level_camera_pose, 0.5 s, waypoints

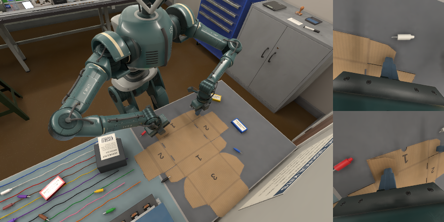R 50 785 465, 34 91 24, 75 -41 52, 0. L 251 798 603, 1 100 -1, 82 0 57, 0. Base. Camera 813, 7 79 60, 100 -9 0
R512696366534591524575459552000 L563699401501600499582500557000 B500500500

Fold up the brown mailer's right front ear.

R511685365523596516579472555000 L563701401501600499582500557000
